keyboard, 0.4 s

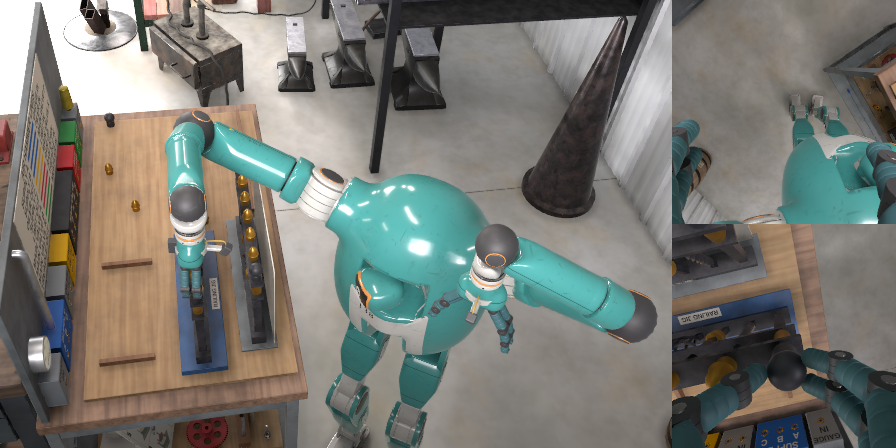R -230 1294 1003, -2 100 -6, 2 -6 -100, 26, tips 0 -22 144, 12 22 145, -12 21 146. L 322 1170 830, 0 100 0, -89 0 45, 126, tips 0 75 145, 12 -74 147, -12 -74 147. Base. Camera 2446, 4 73 68, 100 -6 0

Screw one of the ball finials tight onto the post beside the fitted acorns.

R> d1 f1 e5 x22 thumb 0 38 -24 index 0 -31 -15 middle 0 -30 -16
